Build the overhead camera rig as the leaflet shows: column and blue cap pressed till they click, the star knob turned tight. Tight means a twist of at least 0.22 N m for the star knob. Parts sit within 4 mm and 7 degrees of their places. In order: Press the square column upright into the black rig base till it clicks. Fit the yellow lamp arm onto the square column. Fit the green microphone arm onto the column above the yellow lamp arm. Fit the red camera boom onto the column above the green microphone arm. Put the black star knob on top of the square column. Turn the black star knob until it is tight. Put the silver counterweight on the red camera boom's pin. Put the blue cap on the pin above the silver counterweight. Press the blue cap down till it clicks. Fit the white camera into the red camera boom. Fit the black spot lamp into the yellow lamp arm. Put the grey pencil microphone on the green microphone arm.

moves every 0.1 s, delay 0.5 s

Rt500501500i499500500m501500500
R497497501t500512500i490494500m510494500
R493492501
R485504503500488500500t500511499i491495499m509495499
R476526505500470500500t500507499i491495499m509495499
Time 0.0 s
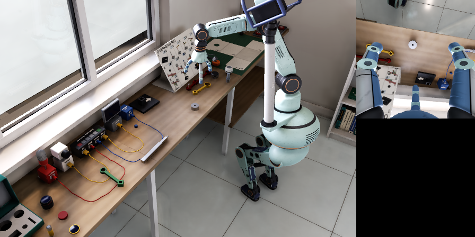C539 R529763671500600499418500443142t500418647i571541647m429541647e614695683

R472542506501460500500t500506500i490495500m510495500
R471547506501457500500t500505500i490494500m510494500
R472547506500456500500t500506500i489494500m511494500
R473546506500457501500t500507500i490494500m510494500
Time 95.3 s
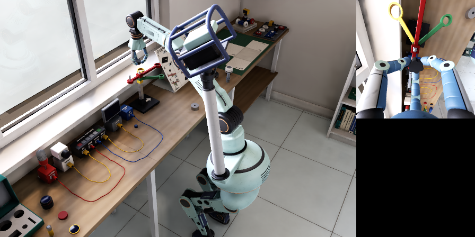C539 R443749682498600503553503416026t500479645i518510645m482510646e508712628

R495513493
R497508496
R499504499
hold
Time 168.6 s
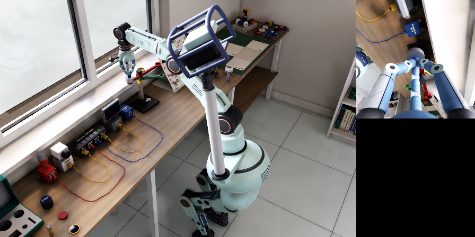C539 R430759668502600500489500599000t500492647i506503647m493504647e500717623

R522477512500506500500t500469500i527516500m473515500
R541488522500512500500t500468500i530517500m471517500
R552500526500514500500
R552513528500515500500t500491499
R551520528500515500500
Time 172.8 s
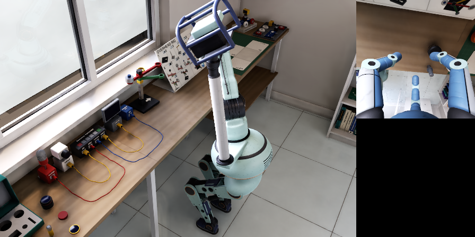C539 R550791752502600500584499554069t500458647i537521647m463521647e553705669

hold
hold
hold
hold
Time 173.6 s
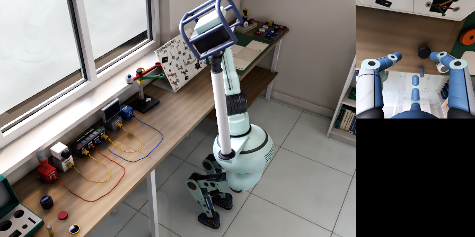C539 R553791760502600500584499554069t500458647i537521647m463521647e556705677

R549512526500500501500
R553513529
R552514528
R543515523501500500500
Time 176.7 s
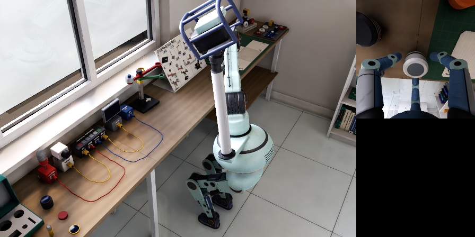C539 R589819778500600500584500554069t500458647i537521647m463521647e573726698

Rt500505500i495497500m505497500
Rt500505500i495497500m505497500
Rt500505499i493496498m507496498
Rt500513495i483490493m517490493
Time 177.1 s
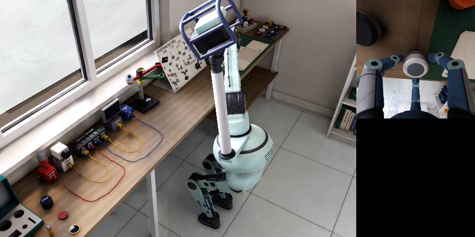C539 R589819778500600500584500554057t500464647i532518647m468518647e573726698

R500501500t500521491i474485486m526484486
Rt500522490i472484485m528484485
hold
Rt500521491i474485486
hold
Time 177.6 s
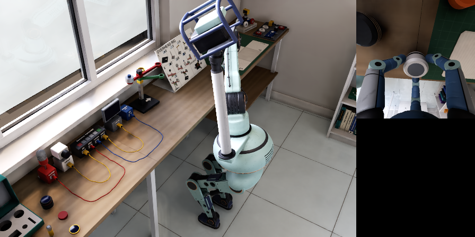C539 R589819778500600500584500554048t500469647i528516647m473516647e573726698

hold
R498486499
R494473497500499500500
R479468489500496500500
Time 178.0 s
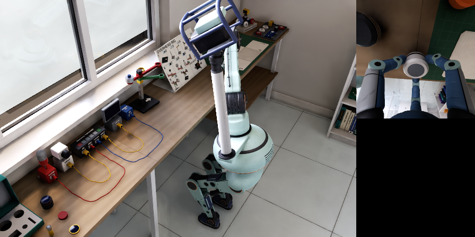C539 R589820778500600500584500554045t500470646i527515646m474516647e573726699

R463470481500493500500
R456473477500491500500
R453475475499490500500
R453477475499490500500
R453478475500490500500
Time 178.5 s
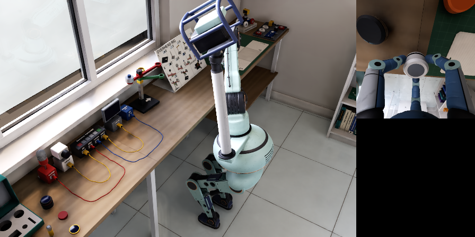C539 R586812777500600500584500555045t500470646i527515646m474516647e572723697

R453477475500489500500i473485486m526483485
R453477475499489501500
R453478476499490501500
R453478476499490500500
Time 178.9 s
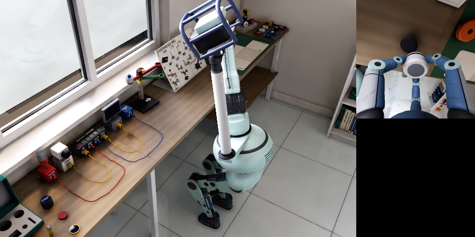C539 R567801767501600500575499566045t500470646i527515646m474516647e562712686

R452478475499490500500
R453478476500490500500
R453478475500490501500
R452477475499490501500
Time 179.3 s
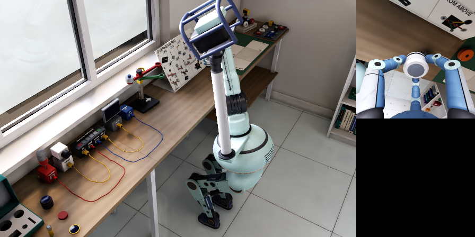C539 R546791756500600500564499577045t500470646i526515646m473516646e554703674

R452477475499490500500
R452478476500489500500
R453478476500490501500
R454478475499490501500
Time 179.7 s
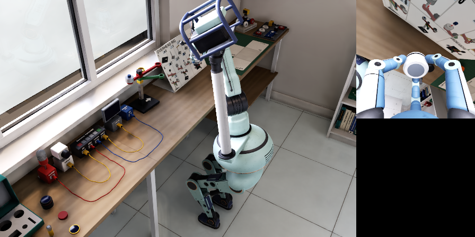C539 R525781745501600501551499586045t500470646i526515646m473516646e548699665

R454479475499490500500
R453479476500490500500
R460482480500491501500
R470486485499493501500
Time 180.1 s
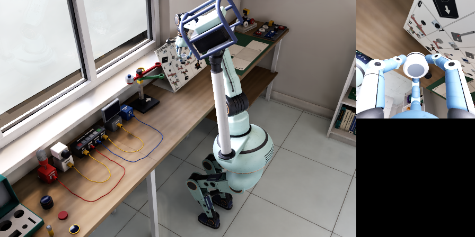C539 R504772734501600501536499593045t500470646i526515646m473516646e544697658

R481491490499496500500
R488494494500498500500
R494497497
R499499499
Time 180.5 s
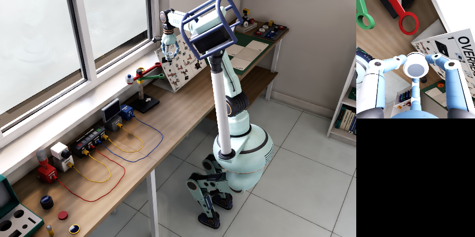C539 R484762723501600501522499598045t500470646i526515646m473516646e538698656

hold
hold
hold
R496501498
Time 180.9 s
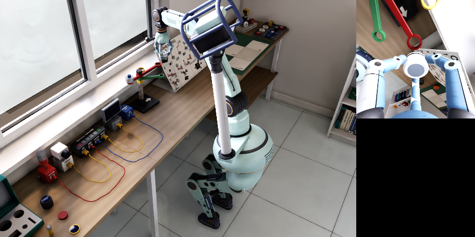C539 R476758719501600500516499599045t500470646i526515646m473516646e534700656

R492502496500500501500
R488503494
R486504493499500501500
R488504494
R491504495
R495503497500500501500
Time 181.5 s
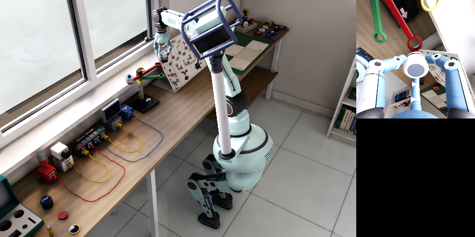C539 R475759719501600500516500599045t500470646i526515646m473516646e534700656

R498503499
hold
hold
hold
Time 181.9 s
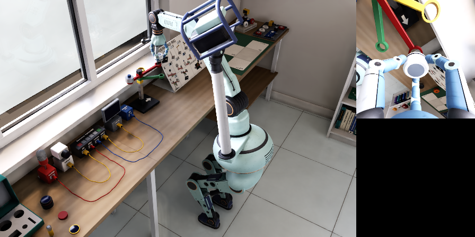C539 R469761716500600499516501599045t500470646i526515646m473516646e532701656

R501500500
hold
R501501500
R501503500
R500504500
R500505500
R500505500
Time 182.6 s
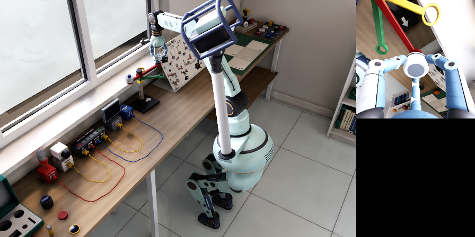C539 R468762715499600499516501599045t500470646i526515646m473516646e532701656

R500504500
R500504500
R500504500
R500504500
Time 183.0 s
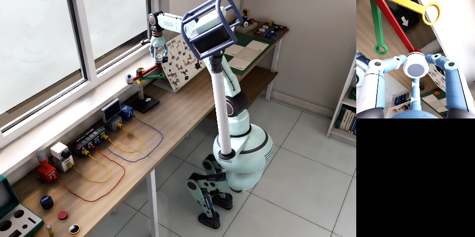C539 R469763715499600499516501599045t500470646i526515646m473516646e532701656

R500505500
R500505500
R500504500
R500503500
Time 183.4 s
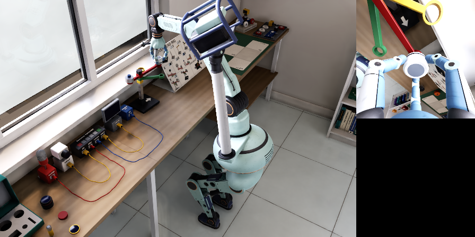C539 R469765716499600499516501599045t500470646i526515646m473516646e532701656

hold
R500502500
hold
hold
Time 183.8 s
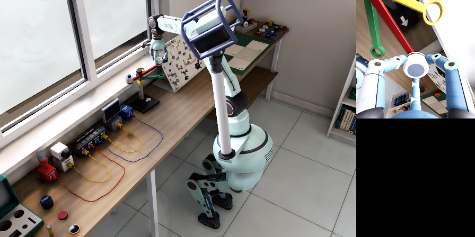C539 R469768716499600499516501599045t500470646i526515646m473516646e532701656

R500500500
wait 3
R500500500
hold
hold
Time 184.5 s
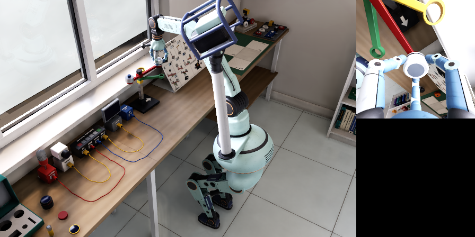C539 R469768715499600499516501599045t500470646i526515646m474516646e532701656

hold
Rt500515495i481489492m519488492
R500501500t500504498i494497498m506496498
R500502500t500499500i501501500m499501500
Rt500497500i503502500m497502500
R500502500t500495500i505503500m496503500
Rt500488500i511506500m490506500
Ri509505500m491505500
Rt500494500i506503500m494503500
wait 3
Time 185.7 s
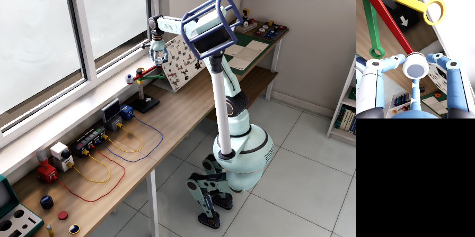C539 R469769715499600499516501599054t500465646i530518646m470518646e532701656

hold
R500497500
R500485500
R505475503
R521476511500504500500
R536484519500507500500
R545499524500508499500
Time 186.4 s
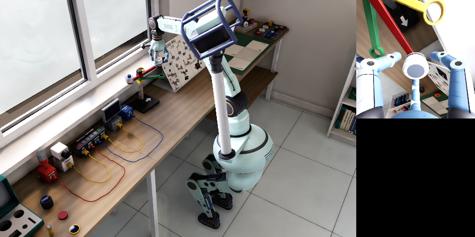C539 R469768715499600499516501599070t500457646i538521646m463522646e532701656

R548513526500509499500
R548521526500510500500
R547522525500510500500
R548522525500510499500
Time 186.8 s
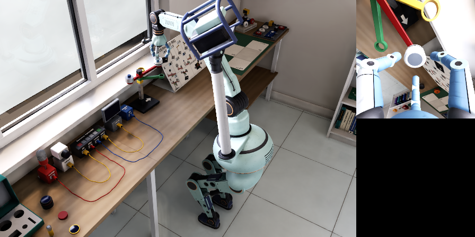C539 R473760718499600499519501598070t500457646i538521646m463522646e534700655

R547522525501509499500
R547523525501509499500
R547522525500509499500
R546522525500510499500
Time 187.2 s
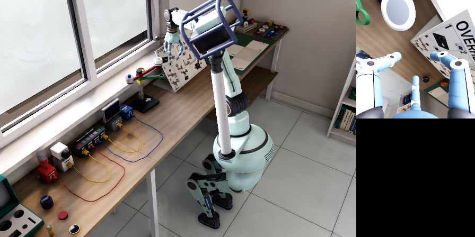C539 R493764728499600499532501595070t500457646i538521646m463522646e541697656

R547523525500510499500
R547522525501509499500
R548522526501509499500
R547523525501509500500
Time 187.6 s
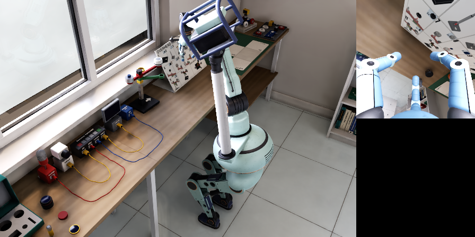C539 R514774739499600500545501589070t500457646i538521646m463522646e546697660

R545525524500510500500
R543529523500510499500
R538533521501509499500
R525533514501506499500
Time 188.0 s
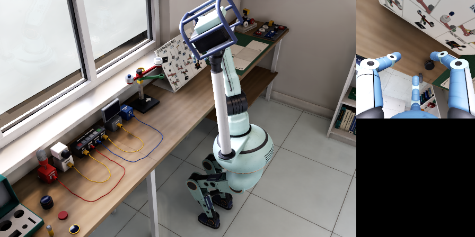C539 R535783750499600499558501581070t500457646i538521646m463522646e551700668

R514530507501504499500
R505522502
R501513500500501500500
R500506500
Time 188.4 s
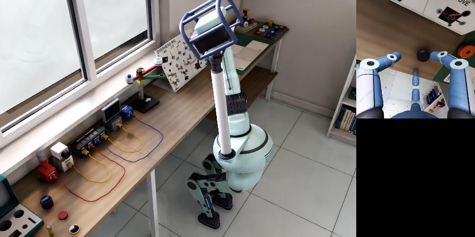C539 R555795761499600499569501572070t500457646i538521646m463522646e557706679

hold
hold
hold
hold
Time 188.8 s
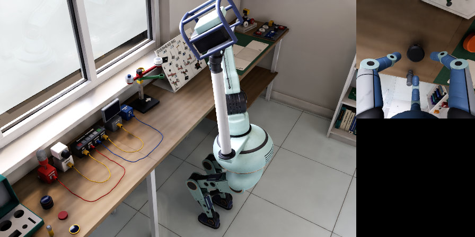C539 R563807765500600500574500567070t500457646i538521646m463522646e559711685

R499506500
R499512500
R500518500
R500522500
R500520500
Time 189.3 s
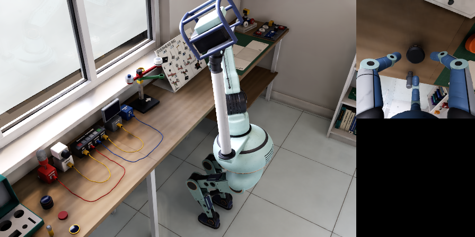C539 R563809765500600500575500567070t500457646i538521646m463522646e559712686

R500516500
R500511500
R500506500
R500502500
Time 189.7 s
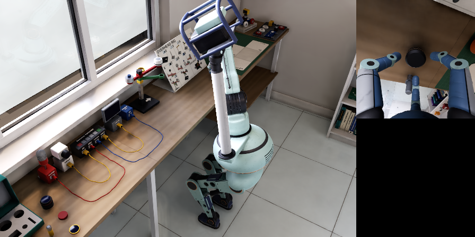C539 R563815765500600500575500567070t500457646i538521646m463522646e559714687

hold
R500500500
hold
hold
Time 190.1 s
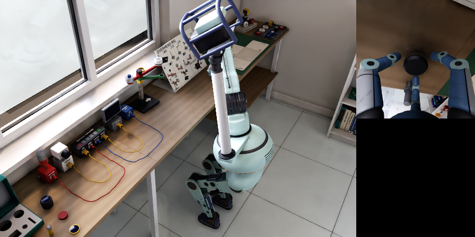C539 R563821765500600500575500567070t500457646i538521646m463522646e559716690

Rt500504500i496498500m504498500
hold
Rt500505500i496498500m504497500
Rt500504500i496498500m504497500
Rt500504500i496498500m504497500
Rt500504500i496498500m504498500
Rt500504500i496498500m504498500
Rt500504500i496497500m504498500
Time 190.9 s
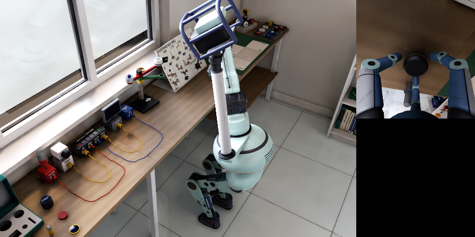C539 R563822765500600500575500567065t500460646i535520647m465521646e559717690

Rt500504500i496497500m504498500
Rt500501500i499499500m501500500
Rt500508497i489494496m510494496
Rt500516494i479488491m521488491
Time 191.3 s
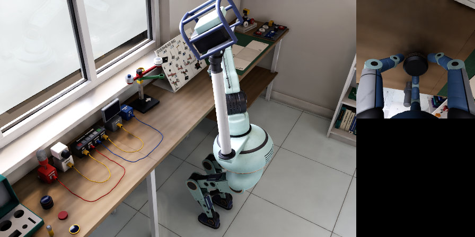C539 R563822765500600500575500567056t500464646i531518647m469518646e559717690

Rt500522491i472484486m527484486
Rt500521492m526484487
Ri474485487
hold
Rm526485488
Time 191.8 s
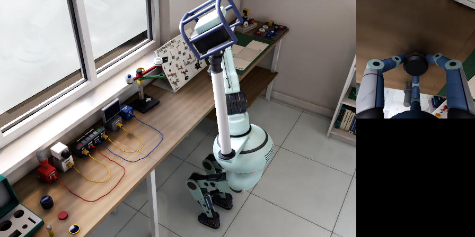C539 R563822765500600500575500567049t500468646i528516646m472517646e559716690

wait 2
R500486500
R500469500501499500500
R500454499500497500500
R499445499500495500500
R496440499500494500500
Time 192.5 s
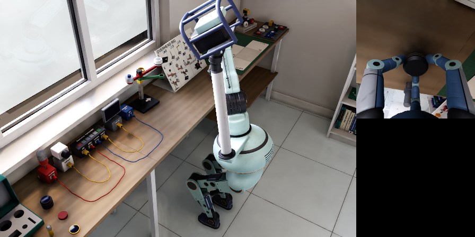C539 R563822765500600500575500567047t500468646i527516646m473516646e559717690

R491441496500493500500
R481446492499493500500
R470453488499493499500
R460462484500493499500
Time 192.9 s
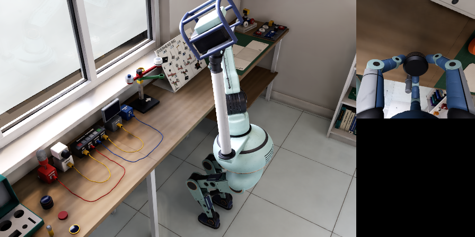C539 R563810765500600500573500568047t500468646i527516646m473516646e559712686

R453472480500493500500
R449479478499493501500
R447484478499493501500
R446485478500493500500
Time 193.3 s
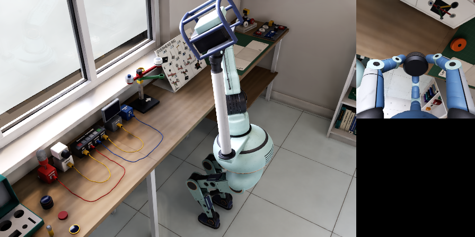C539 R558784763500600501566500575047t500468646i527516646m473516646e558705678

R446484477500493500500
R446485477500493501500
R447485478499493501500
R446485478499493501500
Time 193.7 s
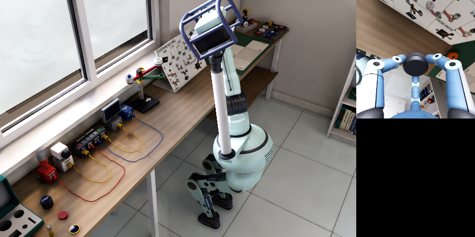C539 R538771755500600500557500582047t500468646i527516646m473516646e552701669

R446485478500493501500
R446485478500493500500
R447485478499493500500
R446485478499493501500i475484487m526486488
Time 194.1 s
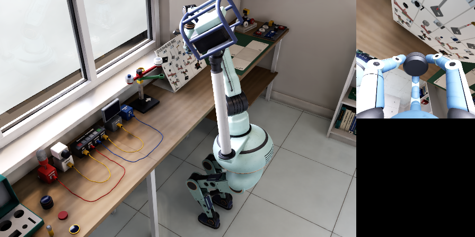C539 R514764745501600501548499588047t500468646i527516646m473516646e545699664

R446486478500493501500
R446490477500493501500
R447498477500493501500
R454517481500493500500
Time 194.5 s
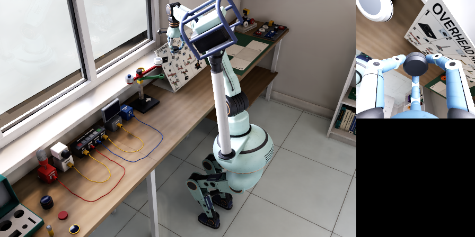C539 R491757735501600501538499592047t500468646i527516646m473516646e538702663

R463533485499493500500
R478538491499494501500
R491535496500496501500
R498525499500497501500
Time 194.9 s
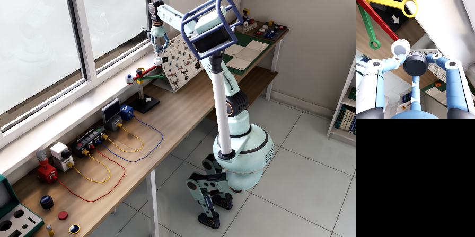C539 R467751725500600500528500596047t500468646i528516646m473516646e525711665

R500515500
R500507501500499500500
hold
hold
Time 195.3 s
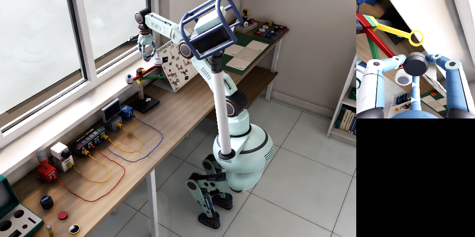C539 R451763719501600500518500598047t500468646i528516646m473516646e516718665

Ri474485487m525485488
hold
hold
R496500498
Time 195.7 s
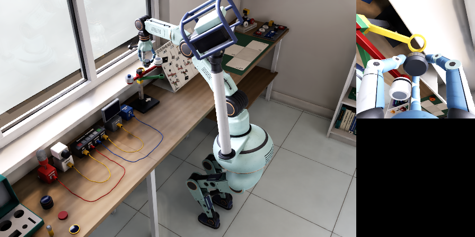C539 R450771718500600500515500599047t500468646i528516646m473516646e517717664

R492501497
R487502496
R484502496
R485502496
R489502496
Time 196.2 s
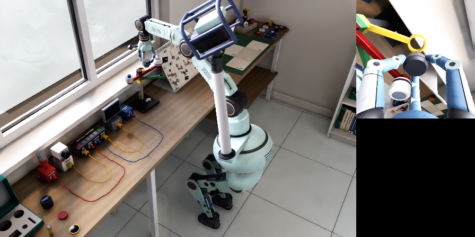C539 R450771719500600500515500599047t500468646i528516646m473516646e517717664

R494502498
R498503500
hold
hold
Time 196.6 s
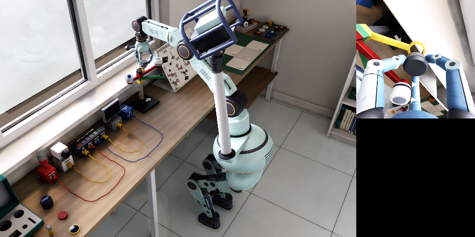C539 R445772717500600500515500599047t500468646i528516646m473516646e513721665

hold
hold
R500501499
R500502499
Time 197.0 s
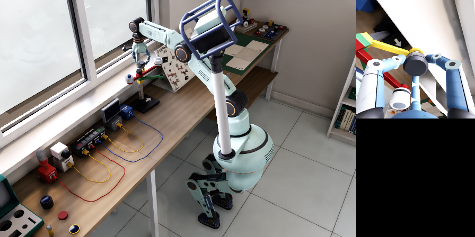C539 R442773716500600500515500599047t500468646i528516646m473516646e510724665

R500503500
R500504500
R500504500
R500504500
R500505500
R500504500
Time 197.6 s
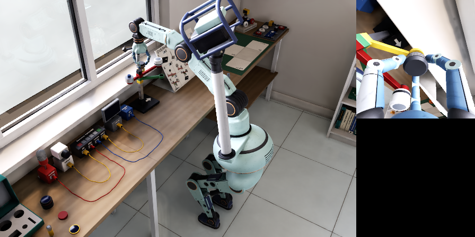C539 R442773716500600500515500599047t500468646i528516646m473516646e510724665

R500504500
R501504500
R501504500
R501503500
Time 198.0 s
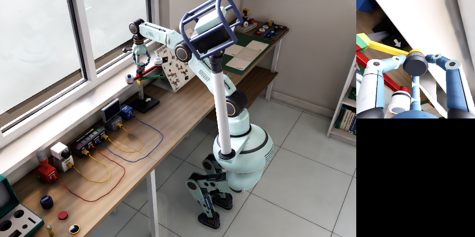C539 R442775716500600500515500599047t500468646i528516646m473516646e511723665

R500502500
hold
hold
Rt500511497i486492495m513492495
